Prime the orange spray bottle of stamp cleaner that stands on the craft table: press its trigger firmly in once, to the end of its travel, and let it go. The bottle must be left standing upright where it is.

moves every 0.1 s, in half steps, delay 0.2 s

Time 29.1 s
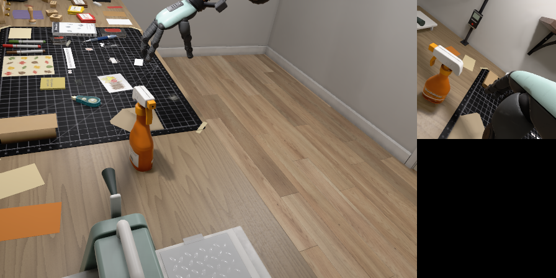C537 R491587447500600500408500461096t515488623i526605624m505606625r484606622l460602603e553550516

hold
Rm500498500
Rm500481499r501490501l500498501
Rm500456485r504458494l505476507
Rm500446462r505438467l511447495
Ri500499500m500461457r503451447l512441467
Rm500484471r501480459l507465454
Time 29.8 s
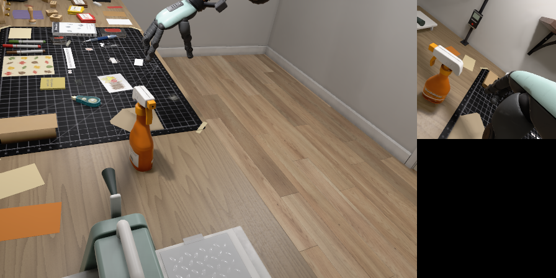C537 R491587447500600500408500461085t515488623i526605624m505570616r487574619l464585609e553550516

Rr500498479l501492468
Ri500501500m500499494r500501492l499502486
Rm500500495l500501494
B499502497
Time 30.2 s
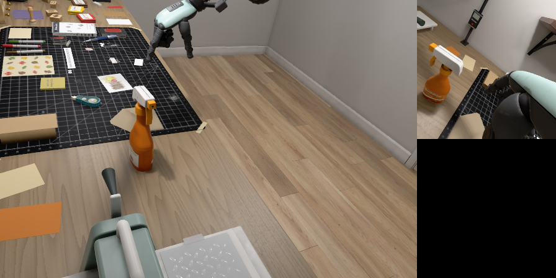C537 R491587447500600500408500461071t515488623i526604624m505543578r489540569l473537564e553550516

B495507491
B491515481
B487523471
B483530462
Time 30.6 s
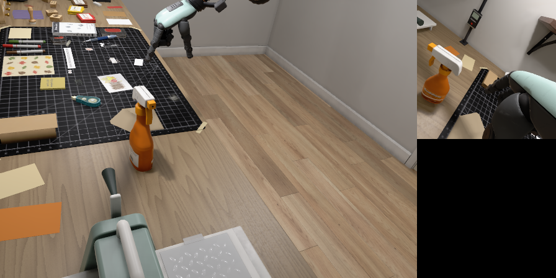C537 R491587447500600500407500462072t515488623i526605625m505543574r489540566l473538560e555550514

B479536455
B476542448
B473548441
B471552435
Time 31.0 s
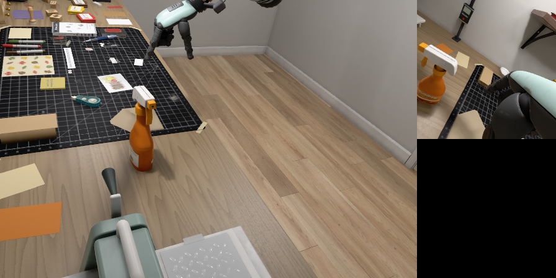C537 R491587447500600500403500474072t515488623i526605625m505543574r489540566l473538560e563550505

B470556431
B469558428
B468560425
B467560424
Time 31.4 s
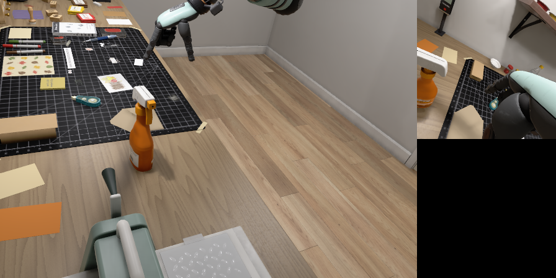C537 R491587446500600500400500494072t515488623i526605625m505543574r489540566l473538560e574550488

B467560425
B468559427
B470557430
B471553434
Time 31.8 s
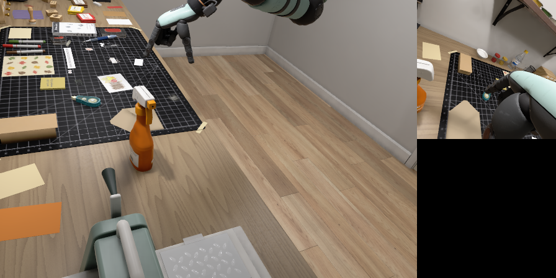C537 R491587446500600500401500517072t515488623i526605625m505543574r489540566l473538560e581550468

B473549439
B476544445
B479538452
B482531460
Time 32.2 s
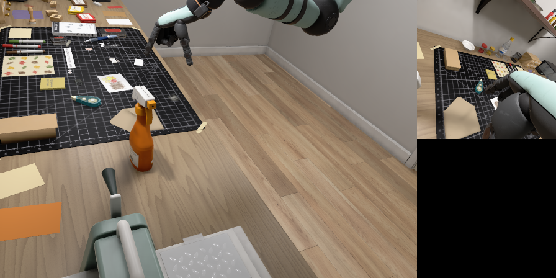C537 R491587446500600500407500536072t515488623i526605625m505543574r489540566l473538560e583550450

B485525469
B489518478
B494510487
hold
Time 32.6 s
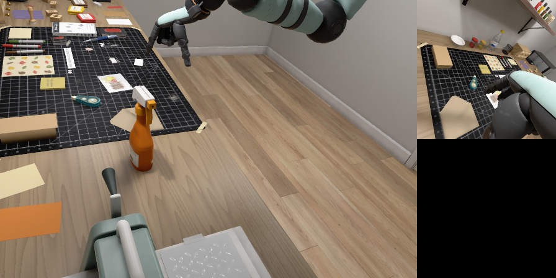C537 R490587446500600500412500547072t515488623i526605625m505543574r489540566l473538560e583550441

hold
hold
hold
R505502489497504506500
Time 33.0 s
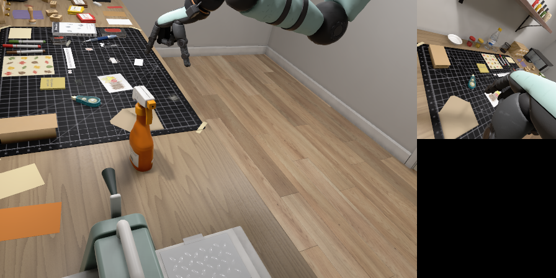C537 R490587446500600500412500548072t515488623i526605625m505543574r489540566l473538560e583550440

R509504477494510515500
R513504466491514521500
R513502462487516526500
R515504462486516528500
